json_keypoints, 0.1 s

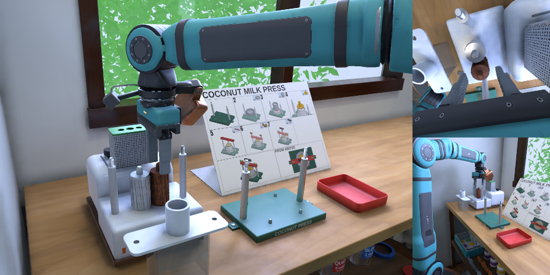R 545 326 996, 0 0 -100, 100 1 0, 56. Camera -53 550 1265, 83 -46 -32, -48 -88 2
{"arm": {"points": [544.6, 326.1, 1116.3, 506.9, 326.0, 996.2, 582.5, 326.7, 996.3]}}

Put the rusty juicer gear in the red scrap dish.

{"arm": {"points": [542.8, 326.4, 1083.7, 505.2, 326.1, 963.6, 580.8, 326.8, 963.8]}}
